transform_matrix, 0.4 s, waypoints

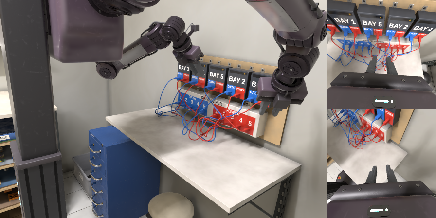R 454 -392 241, 43 44 -79, 71 -70 0, 27. L 480 -64 299, 65 -1 -76, -1 -100 1, 27. Base. Camera -198 -737 453, 58 75 -31, 80 -59 5
right matrix: 0.555 0.710 0.433 0.454 0.560 -0.704 0.437 -0.392 0.615 0.000 -0.788 0.241; gripper: 0.027
left matrix: 0.756 -0.008 0.654 0.480 0.000 -1.000 -0.012 -0.064 0.654 0.009 -0.756 0.299; gripper: 0.027
base: 0.000 0.000 0.000

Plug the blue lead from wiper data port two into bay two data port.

right matrix: 0.559 0.703 0.439 0.454 0.552 -0.711 0.435 -0.393 0.618 0.000 -0.786 0.240
left matrix: 0.778 0.005 0.628 0.480 0.003 -1.000 0.003 -0.057 0.628 0.000 -0.778 0.295
